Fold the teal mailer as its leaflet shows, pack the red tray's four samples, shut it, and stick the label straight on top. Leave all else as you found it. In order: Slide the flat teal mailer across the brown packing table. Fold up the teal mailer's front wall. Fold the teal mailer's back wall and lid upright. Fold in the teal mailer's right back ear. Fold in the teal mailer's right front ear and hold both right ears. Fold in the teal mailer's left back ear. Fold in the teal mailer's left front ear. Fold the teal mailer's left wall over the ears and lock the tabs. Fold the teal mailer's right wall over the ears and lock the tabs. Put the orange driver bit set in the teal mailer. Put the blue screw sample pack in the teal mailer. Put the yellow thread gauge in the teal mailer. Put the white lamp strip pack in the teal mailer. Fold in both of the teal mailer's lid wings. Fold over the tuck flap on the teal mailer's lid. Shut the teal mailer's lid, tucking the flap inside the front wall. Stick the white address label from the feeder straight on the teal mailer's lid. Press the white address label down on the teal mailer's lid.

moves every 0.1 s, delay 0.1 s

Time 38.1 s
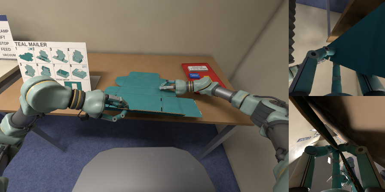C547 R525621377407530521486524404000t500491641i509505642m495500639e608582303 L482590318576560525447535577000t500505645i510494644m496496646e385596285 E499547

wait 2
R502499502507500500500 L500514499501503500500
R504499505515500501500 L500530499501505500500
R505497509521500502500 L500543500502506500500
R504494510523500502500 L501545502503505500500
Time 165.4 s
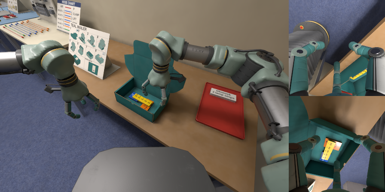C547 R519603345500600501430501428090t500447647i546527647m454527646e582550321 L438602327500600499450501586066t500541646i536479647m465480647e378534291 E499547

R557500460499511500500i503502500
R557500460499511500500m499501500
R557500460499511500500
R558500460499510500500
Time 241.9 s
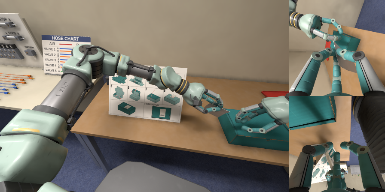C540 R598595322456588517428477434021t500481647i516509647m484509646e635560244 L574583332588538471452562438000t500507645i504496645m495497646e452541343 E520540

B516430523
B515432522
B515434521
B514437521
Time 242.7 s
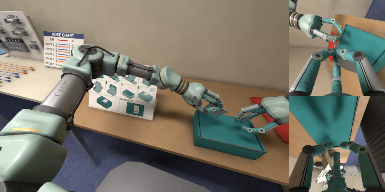C540 R598595322456588517428477434021t500481647i516509647m484509646e638560244 L574584332588538471452562438000t500507645i504496645m495497646e454541342 E520540

B510456514
B508460513
B507465511
B506470509
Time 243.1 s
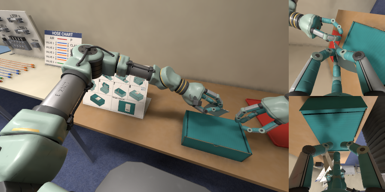C540 R598595321456588517428477434021t500481647i516509647m484509646e636560244 L574584332588538471452562438000t500507645i504496645m495497646e452541342 E520540

B505476508
B504482506
B503488504
B502493502
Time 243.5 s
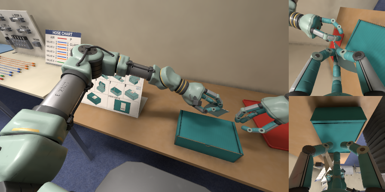C540 R598595322456588517428477434021t500481647i516509647m484509646e637560245 L573584332588538471452562438000t500507645i504496645m495497646e453541342 E520540

hold
hold
hold
hold
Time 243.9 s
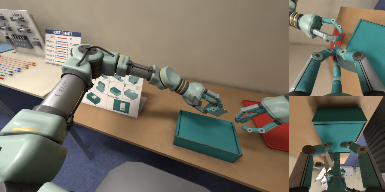C540 R598595321456588517428477434021t500481647i516509647m484509646e638560244 L574583332588538471452562438000t500507645i504496645m495497646e455541342 E520540

hold
E498500
E482503
E452509
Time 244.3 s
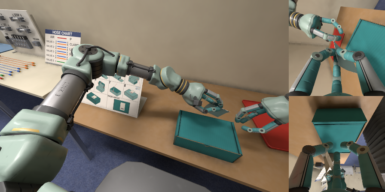C540 R598595322456588517428477434021t500481647i516509647m484509646e638560245 L574584332588538471453562438000t500507645i504496645m495497646e454541342 E520540

E418516
E392521
E383523
Li470519469m531519469 E394521
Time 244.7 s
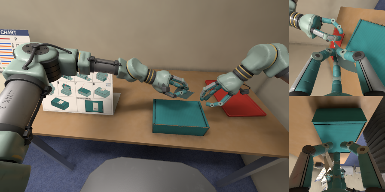C545 R556594352453588499458477412021t500481647i516509647m484509646e622558296 L530582353592538506480562424000t500507645i504496645m495497646e415539317 E498544

Lt500475481 E423515
Li471519469m530519469
Lm529518469
Lt500476482i472519470
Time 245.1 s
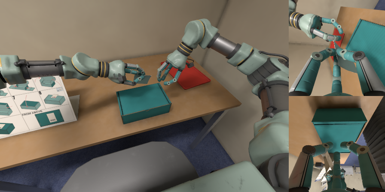C548 R523593363455588487482477404021t500481647i516509647m484509646e602557325 L497581357588538529499562422000t500507645i504497645m495497645e396538293 E483547

Li473519470m527518470
Li474518470
Lt500477482i475518471m526518471
Lm525518471
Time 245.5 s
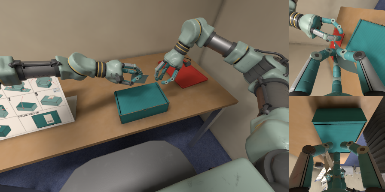C548 R522593363455588487483477404021t500481647i516509647m484509646e600557327 L496581357587538531500562422000t500507644i504497644m495497644e395538292 E483547

L500503500501496497500m526518472
L502510502502491494500t500477484i473518473m527518473
L503517504503486491500t500476484m528518473
L504520505504483489500i472518473m529518473
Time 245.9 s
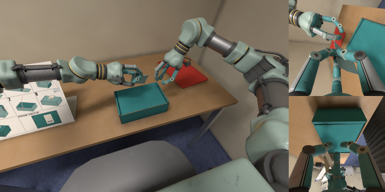C548 R522593363455588487483477404021t500481647i516509647m484509646e600557327 L497584358586533538509563423000t500507644i504497643m495497643e394543292 E483547

L504519501503485490500
L504518496502489493500i471518473m530518473
L504515490t500475484
L504514487m530518472
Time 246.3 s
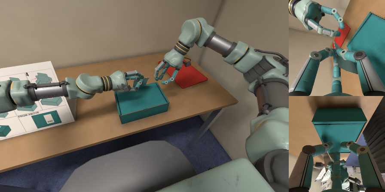C548 R522593363455588487483477404021t500481647i516509647m484509646e601557327 L498589359583525550525563427000t500507644i505497644m495497644e393555291 E483547

L504513484501499499500i470519472
L504512483t500475483m531519471
L505512482
L505511482i469519471
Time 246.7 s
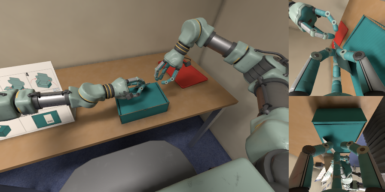C548 R522593363455588487483477404021t500481647i516509647m484509646e600557327 L499594353583523551527564428000t500507645i504496645m495497645e392562290 E483547

R489504498 L505513482
R472512498500499500500 L504513484
R457520497 L504515485
R449524498500498500500 L503516487
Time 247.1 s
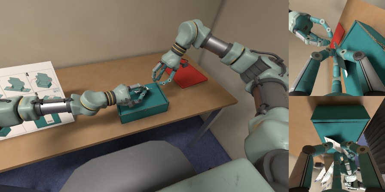C548 R517595363455588486484477404021t500481647i516509647m484509646e598558328 L501599349583523551527564428000t500507645i504496645m495497645e391565289 E483547

R458520497 L503517488
R474511498 L503517488
L503513490
R498499498
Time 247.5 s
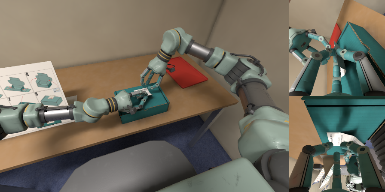C548 R505601363455588485485477404021t500481647i516509647m484509646e589563333 L502605345583523551527564428000t500507645i504496645m495497645e392573287 E483547

hold
hold
L500499499
hold
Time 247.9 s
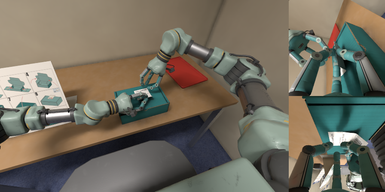C548 R504601363455588486485477404021t500481647i516509647m484509646e588563333 L502606344583523551527564428000t500507645i504496645m495497645e392573287 E483547

hold
hold
L499499499
hold
hold
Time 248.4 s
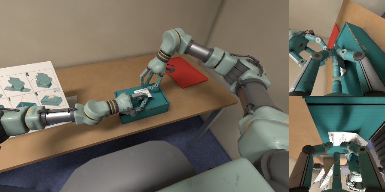C548 R504601363455588486485477404021t500481647i516509647m484509646e588563333 L503606344583523551527564428000t500507645i504496645m495497645e392573287 E483547

R496503496 L499499500
R493508492 L498499502
R490512490 L498499504
R490512489 L498498504
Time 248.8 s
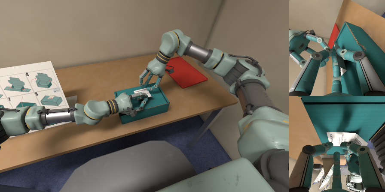C548 R503604361455588486485477404021t500481647i516509647m484509646e588564333 L502606345583523551527564428000t500507645i504496645m495497645e392574287 E483547

R492508492
hold
R498500498
hold
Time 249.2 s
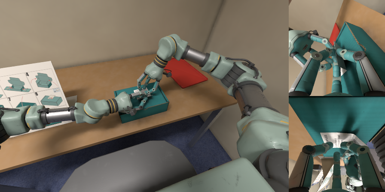C548 R501606360455588486485477404021t500481647i516509647m484509646e587566333 L502606346583523551527564428000t500507645i504496645m495497645e392573287 E483547

L500499500
hold
hold
hold
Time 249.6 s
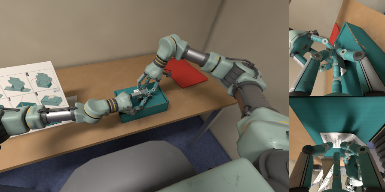C548 R501606360455588486485477404021t500481647i516509647m484509646e587566333 L502606346583523551527564428000t500507645i504496645m495497645e392574287 E483547

R499504496
R499509495
R499514495
R499514497
R499510498
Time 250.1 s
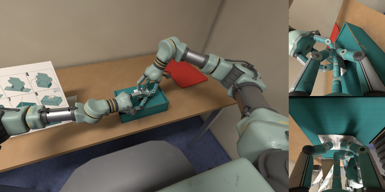C548 R501609359455588486485477404021t500481647i515509646m484509646e587568332 L502606346583523551527564428000t500507645i504496645m495497645e392574287 E483547

Ri503500501 Lt500480487i475515479m525515479
Rt500498501i505499501 Lt500493496i491506494m510506494
Lt500501500i501500500m499500500
Rt500497502i507499502 Lt500502500i502499500m498499500
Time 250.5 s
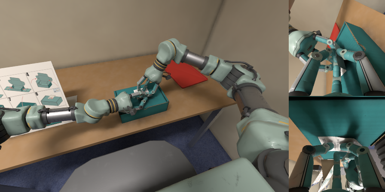C548 R501610360455588487485478404018t500483645i513510645m484509646e588568333 L502606346583523551527564428000t500507645i505496645m494497645e392574288 E483547

Rt500496502 Lt500503500i502498500m498498500
Ri508499502 Lt500504499i503498499m497498499
Rt500495503i508499503 Lt500511500i509495500m492495500
Rt500494503i509499503 Lt500512501i509496501m492495501
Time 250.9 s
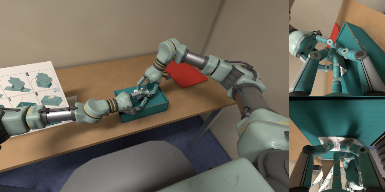C548 R501610360455588487485478404018t500483645i513510645m484509646e588568332 L502606346583523551527564428005t500512645i508494645m491495645e392574287 E483547

Ri510499503 Lt500511501m493496501
R500507497t500493503 Lt500508501i504498501m496498501
Ri511499503 Lt500505501
Rt500492504i511499504
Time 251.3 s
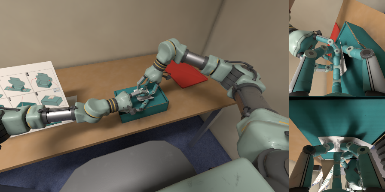C548 R501610359455588487485477404019t500483645i514510645m484509646e588568332 L502606347582523552527564428025t500523646i516491646m484490646e392573288 E483547

Ri511499504 Li501500500
Ri512499504 Lt500501501
Rt500491504i512500504
Lt500499500
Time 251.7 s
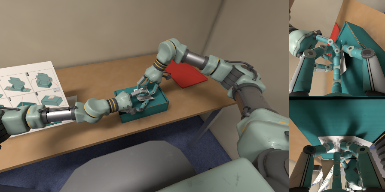C548 R501609359455588487485478404019t500483646i515508646m484509646e588568333 L502606347582524552527564428026t500525647i517490646m483490646e392573288 E483547

Rt500490503
Ri511502503 Lt500498499
hold
Lt500498500
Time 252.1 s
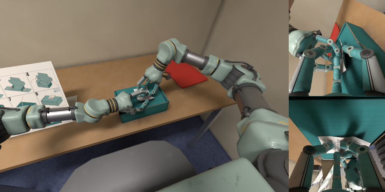C548 R501609359455588486485477404020t500483646i516508646m484509646e588568333 L502606347582524551527564428026t500523647i517490646m483490646e392573288 E483547

Rt500489504i511503504 Lt500498500
L500499498t500502500i504498500m496498500
L500498497
Rt500488504i511504504 L501496495t500504499
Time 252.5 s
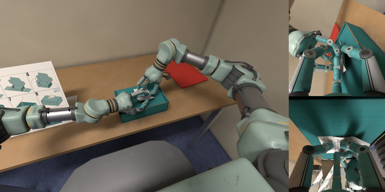C548 R501609359455588486485477404020t500482646i516508646m484509646e588568333 L502606347583523551527564428027t500523647i518490646m482490646e392574288 E483547

L501495491500501500500
Ri512505504 L502494488500503500500e498491501
L503492485500505500500e498490501
Ri511503503 L503489484500506500500t500499500i498501499m502501499
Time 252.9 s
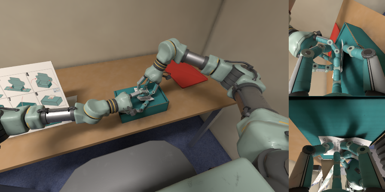C548 R501609359455588486485477404021t500481646i516509647m484509646e588568332 L502606345583524551526564428032t500525646i521488646m479488646e392573287 E483547

L501483485499508500500t500495498i493504497m507504497
Ri508499502 L495476489500509499500t500490497i487507495m513507495
Rt500491503i507499502 L481470489500510496500t500489496i486508494m514508494
Ri507498502 L466466487502509493500t500503502i506497502m494497502
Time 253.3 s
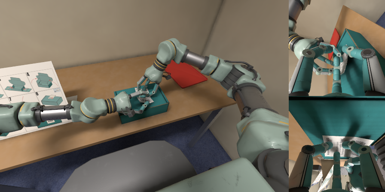C548 R501609360455588486485477404024t500480647i519512647m484509646e588568333 L502600340587523543520564426016t500519644i513493643m487493643e388567287 E483547

L451468484502507491500i510494504
Ri506497502 L444472481503506489500
Ri506496501 L441476480503506489500
Rt500492503i505496501 L440478480503507488500
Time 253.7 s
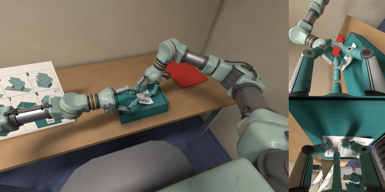C548 R501609360455588486485477404024t500480646i519512648m484509646e588568333 L487590335592513536520564425029t500523646i519489646m480489646e375572271 E483547

Ri505495501 L440478481503507489500m499499501
Rt500493503i504495501 L443480482503506489500
Ri504494501 L460485487502504492500
L479492492
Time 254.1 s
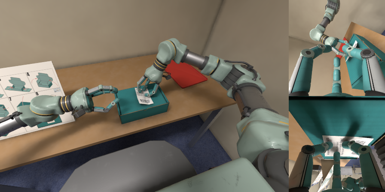C548 R501609360455588486485477404024t500480646i519512647m484509646e588568333 L470583330595502531522563426031t500524647i520488646m479488647e369575258 E483547

Rt500494503i503494500
Ri503494500
Ri503494500
Rt500494503
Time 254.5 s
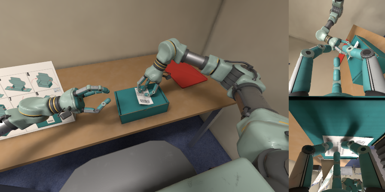C548 R501609360455588487485478404022t500481646i517509647m484509646e588568333 L464581328596498529524563426032t500524647i520488646m479488647e367576254 E483547

hold
L501499500
Ri503496500 L501500501
hold
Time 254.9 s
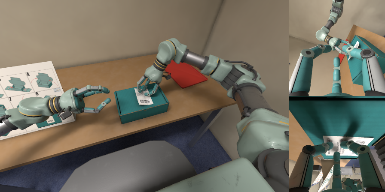C548 R501609360455588487485478404021t500482646i517509647m484509646e588568333 L465581327596498529524563426032t500524647i520488646m479488647e367576254 E483547

Ri503497501 L501500500
Ri503498501
Ri503499501
hold
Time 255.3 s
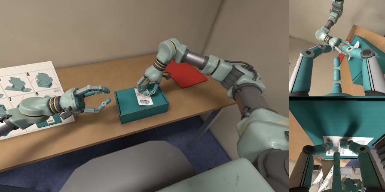C548 R501609360455588487485478404021t500482646i517507646m484509646e588568333 L465581328596498529523563426032t500524647i520488646m479488647e367577254 E483547

Ri503500501
hold
hold
Ri503501501
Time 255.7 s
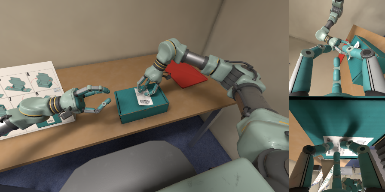C548 R501609360455588487485478404021t500482646i517508646m484509646e588568333 L465581328596498529524563426032t500524647i520488646m479488647e367577254 E483547

hold
hold
Ri502501501
Rt500492502
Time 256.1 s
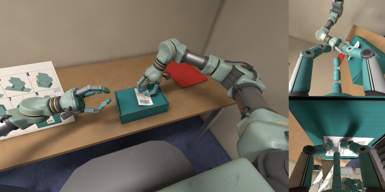C548 R501609360455588487485478404020t500483646i517508646m484509646e588568333 L465581328596498529524563426032t500524647i520488646m479488647e367577254 E483547

Ri502502502
Rt500491503
hold
hold
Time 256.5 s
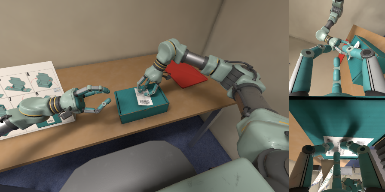C548 R501610360455588487485478404020t500482645i516509646m484509646e588568333 L465581328596498529524563426032t500524647i520488646m479488647e367577254 E483547

Ri504502502
hold
Rt500491504
Ri505503502
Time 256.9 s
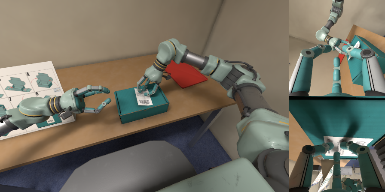C548 R501610360455588487485478404020t500482645i515509646m484509646e588568333 L465581328596498529524563426032t500524647i520488646m479488647e367577254 E483547

hold
Rt500490504
hold
Ri506503502
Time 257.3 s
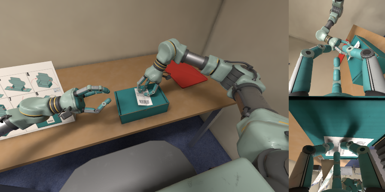C548 R501610360455588487485478404020t500483646i515509646m484509646e588568333 L465581328596498529524563426032t500524647i520488646m479488647e367577254 E483547

Rt500489504
hold
Ri506502502
hold
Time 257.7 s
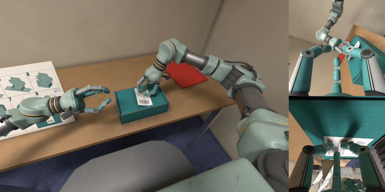C548 R501610360455588487485478404020t500483646i516510646m484509646e588568333 L465581328596498529524563426032t500524647i520488646m479488647e367577254 E483547

Rt500488504
hold
Ri506502502
Rt500488505
